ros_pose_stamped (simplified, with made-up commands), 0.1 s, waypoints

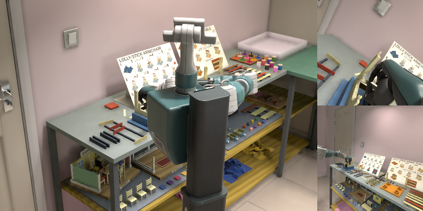R 625 -114 92, 36 15 -92, 87 28 39, 0, tips 18 34 106, 19 55 108, 6 44 65, -10 41 58, -22 41 53. Base. Camera -1165 732 1037, 80 -42 -43, -46 -89 1
pose: {position: {x: 0.6253, y: -0.1136, z: 0.0920}, orientation: {x: 0.574, y: 0.794, z: 0.173, w: 0.104}}
gripper: {position: 0.0004}
thumb: {thumb_x: 0.0180, thumb_y: 0.0344, thumb_z: 0.1062}
index: {index_x: 0.0191, index_y: 0.0551, index_z: 0.1078}
middle: {middle_x: 0.0065, middle_y: 0.0444, middle_z: 0.0649}
ring: {ring_x: -0.0103, ring_y: 0.0414, ring_z: 0.0581}
little: {little_x: -0.0217, little_y: 0.0410, little_z: 0.0526}
base: {forward: 0.0000, left: 0.0000, turn_left: 0.000}

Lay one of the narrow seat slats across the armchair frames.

pose: {position: {x: 0.6330, y: -0.1105, z: 0.0791}, orientation: {x: 0.574, y: 0.794, z: 0.172, w: 0.104}}
gripper: {position: 0.0000}
thumb: {thumb_x: 0.0180, thumb_y: 0.0378, thumb_z: 0.1044}
index: {index_x: 0.0193, index_y: 0.0517, index_z: 0.1060}
middle: {middle_x: 0.0065, middle_y: 0.0444, middle_z: 0.0648}
ring: {ring_x: -0.0106, ring_y: 0.0417, ring_z: 0.0579}
little: {little_x: -0.0210, little_y: 0.0405, little_z: 0.0529}
base: {forward: -0.0002, left: -0.0005, turn_left: 0.000}
